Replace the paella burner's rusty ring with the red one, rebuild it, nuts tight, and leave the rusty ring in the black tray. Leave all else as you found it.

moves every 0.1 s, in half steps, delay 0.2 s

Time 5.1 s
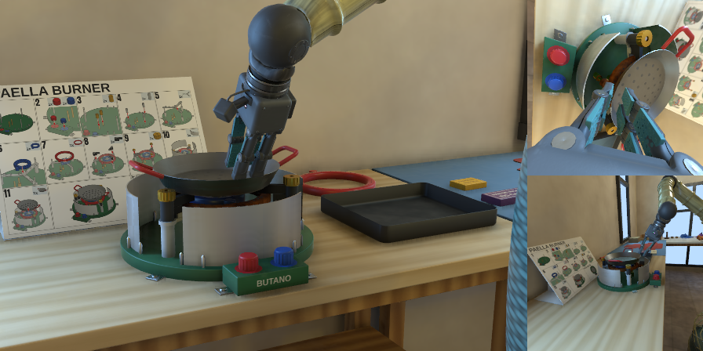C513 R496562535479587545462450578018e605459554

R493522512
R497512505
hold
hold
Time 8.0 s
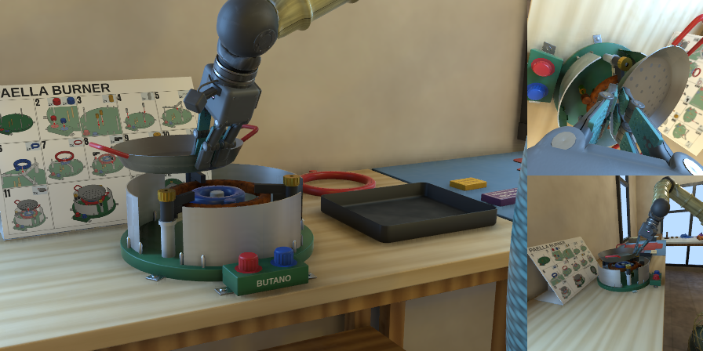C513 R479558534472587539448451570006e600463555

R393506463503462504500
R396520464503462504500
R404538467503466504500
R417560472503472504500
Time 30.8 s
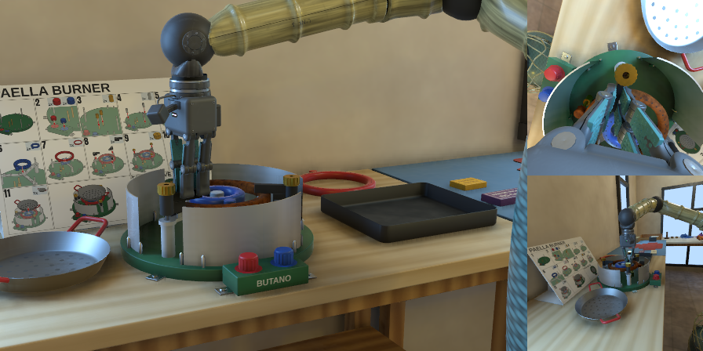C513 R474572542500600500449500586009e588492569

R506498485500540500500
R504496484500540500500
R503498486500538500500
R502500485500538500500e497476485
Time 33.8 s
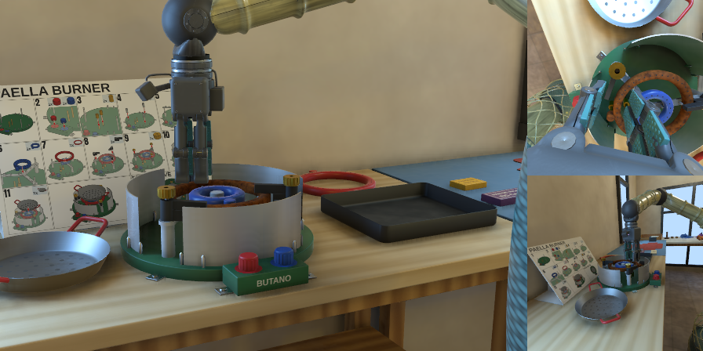C513 R475563539500600500502500600042e590481563

R485496609500434500500
R486500611500430500500
R486500614502428501500
R487500612502428501500
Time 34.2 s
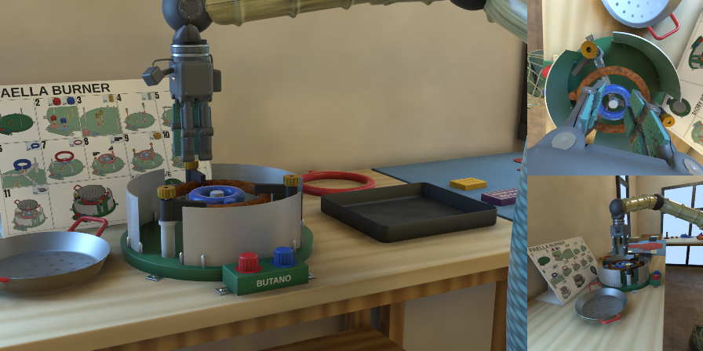C513 R472560563500600499452501588042e591491571

R487502605502432501500
R487510589502442501500
R489522569503456499500
R493538544503470499500
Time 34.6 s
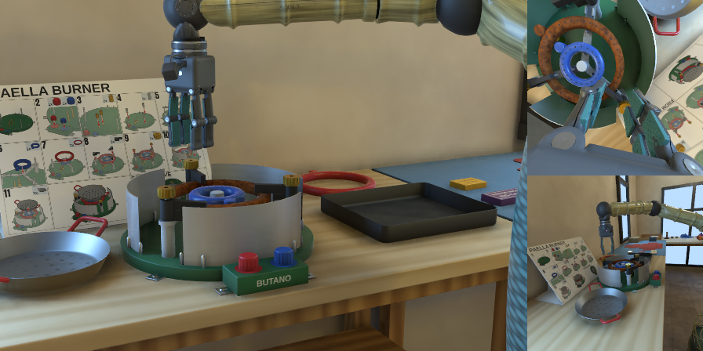C513 R470560583500600499419500559042e590499573

R496548523502482501500
R499542511
R499528502
R499512497
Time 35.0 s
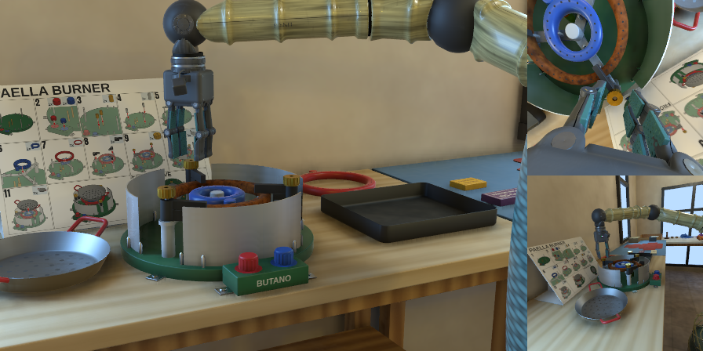C513 R469569592500600500409500541042e587507575

hold
hold
hold
R500500500500500500460
R500500500500500500460
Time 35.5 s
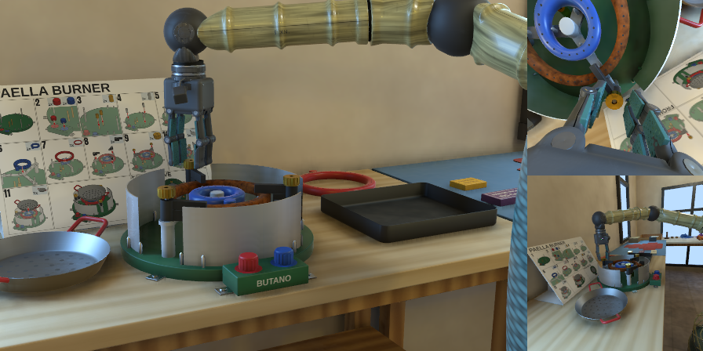C513 R469571592500600500409500541042e588508576

R500500500500500500463
hold
hold
R497500501500490500500
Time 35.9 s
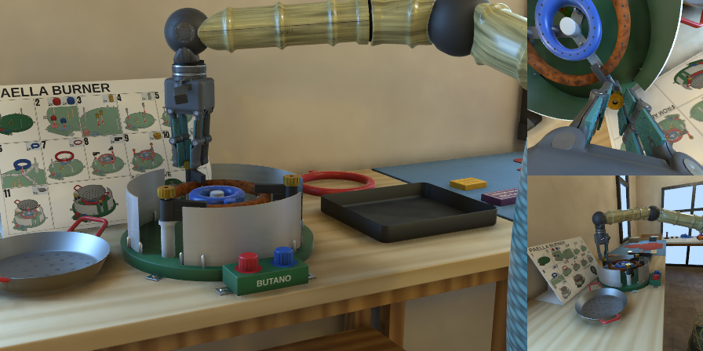C513 R469571592500600500409500541022e588508576

R497500501500476500500
R497500501500454500500
R497500501500438500500
R497500501502426501500
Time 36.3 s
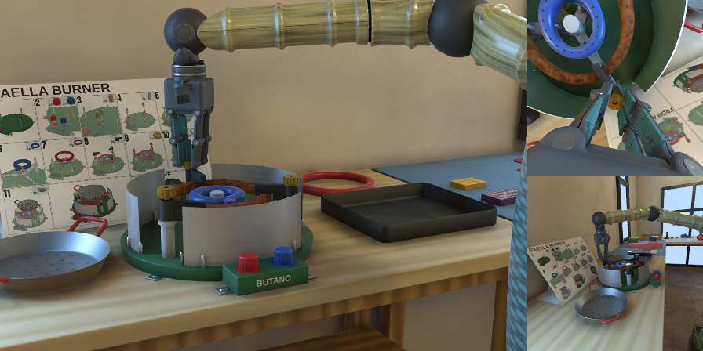C513 R469571592500600500405500530022e587509576

R497500501502420501500
R497500501500428500500
R497500501500444500500
R497500501500466500500
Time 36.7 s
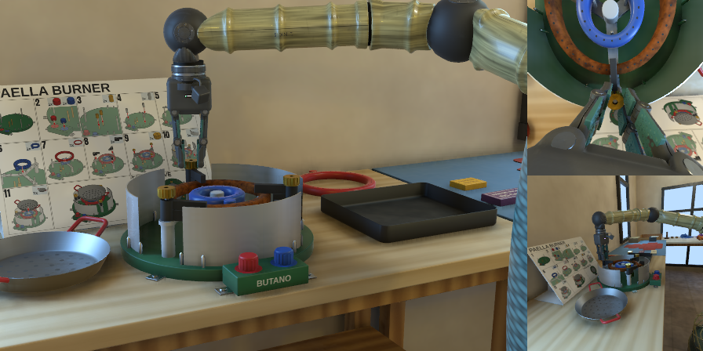C513 R469571592500600500401500483022e588511577

hold
hold
R500500500
hold
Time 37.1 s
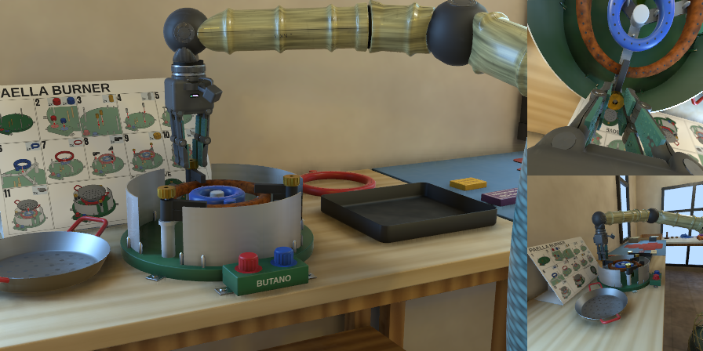C513 R469571592500600500410500457022e588512577

hold
hold
R498500499500500500510
R500500500500500500509
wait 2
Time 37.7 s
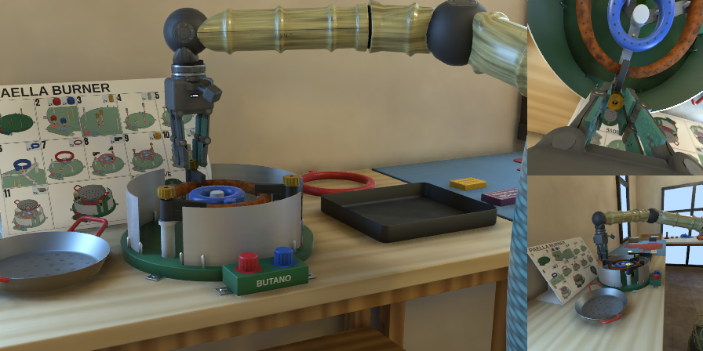C513 R469571592500600500410500457026e588512577

hold
R495498497
R489498496
R483500509
R481500530
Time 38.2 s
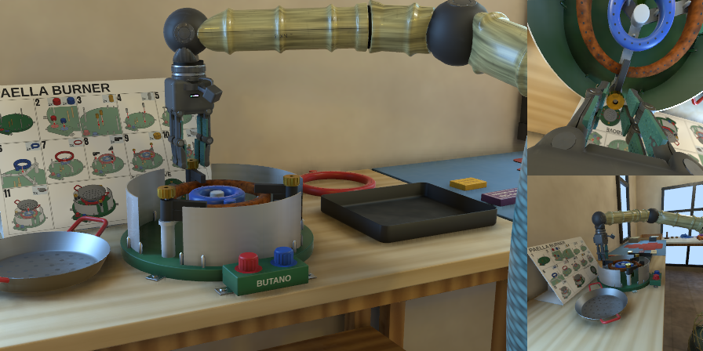C513 R469571592500600500410500457031e587512577

R487500536
R501500523501498503500
R520500497
R527498472
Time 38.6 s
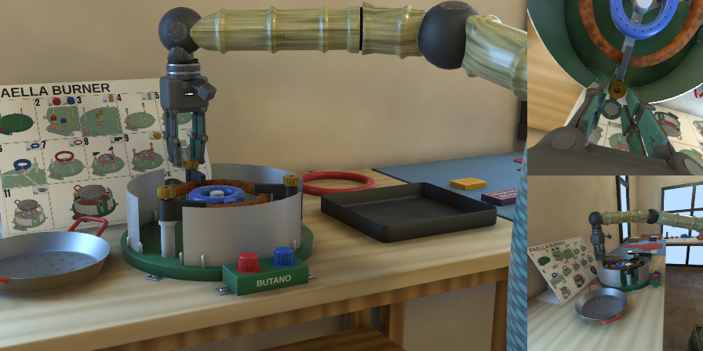C513 R466571597501600500410501457031e583514575

R527498456
R527498451
R515498460
R496498475
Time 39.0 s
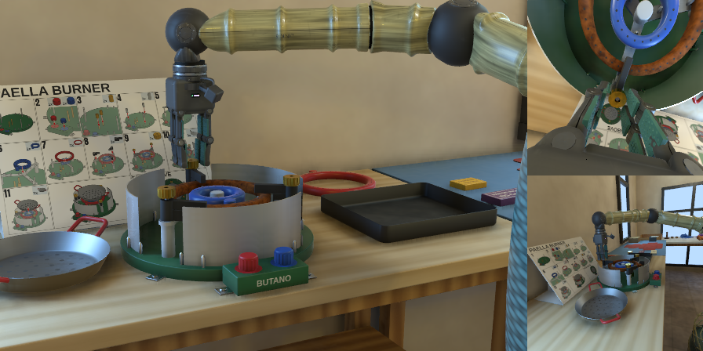C513 R471571591499600500410500457031e591511579

R479500500
R473500528
R473502544
R471502548
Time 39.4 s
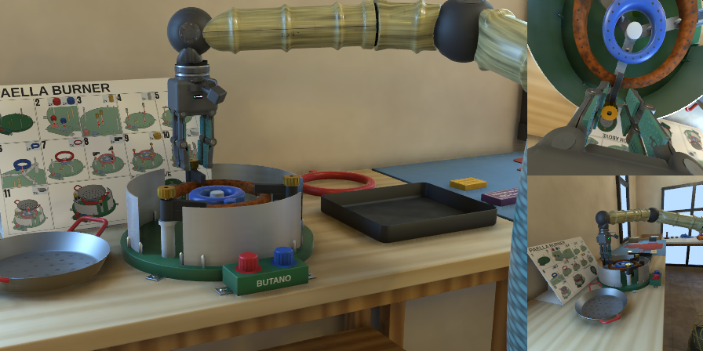C513 R470571588500600500410500457032e588512577

R483500539
R501500523
R519500499
R526500474
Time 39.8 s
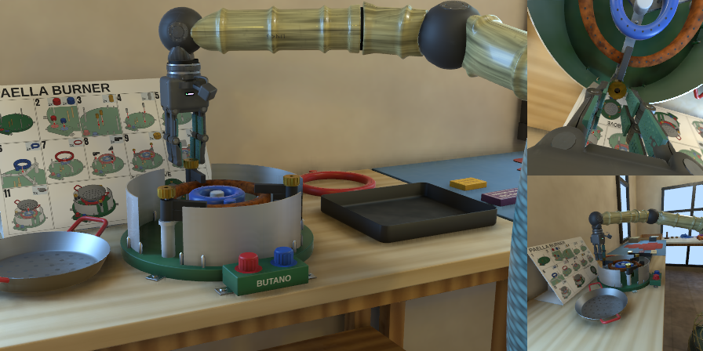C513 R466571597501600500410500457031e584514575

R527498456
R528500449
R515498460
R495498476
